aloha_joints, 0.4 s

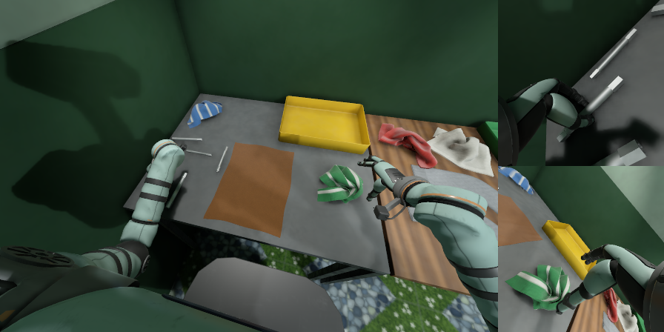R joints 13 44 -13 134 49 -84 54, 449 -221 942, 29 7 -96, 93 23 30, 81, tips 13 -10 103, 18 89 104, 3 90 105. L joints 13 18 8 101 31 -138 133, 393 446 793, 0 1 -100, 9 -100 -1, 16, tips 13 -23 105, 18 -52 107, 3 -51 106. Torso joints 264. Base. Head 14 49. Camera 119 19 1382, 56 16 -81, 25 -97 -3
[0.219, 0.315, 0.147, 1.769, 0.539, -2.410, 2.330, 0.20, 0.013, -0.023, 0.105, 0.018, -0.052, 0.107, 0.003, -0.051, 0.106, 0.235, 0.770, -0.222, 2.333, 0.862, -1.458, 0.942, 1.00, 0.013, -0.010, 0.103, 0.018, 0.089, 0.104, 0.003, 0.090, 0.105, 0.264, 0.000, 0.000, 0.000, 0.250, 0.848]

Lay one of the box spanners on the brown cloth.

[0.219, 0.314, 0.146, 1.763, 0.542, -2.406, 2.329, 0.00, 0.013, -0.036, 0.101, 0.017, -0.041, 0.103, 0.004, -0.047, 0.104, 0.236, 0.770, -0.222, 2.332, 0.863, -1.459, 0.942, 1.00, 0.013, -0.010, 0.103, 0.018, 0.089, 0.104, 0.003, 0.090, 0.105, 0.264, 0.000, 0.000, 0.000, 0.248, 0.848]
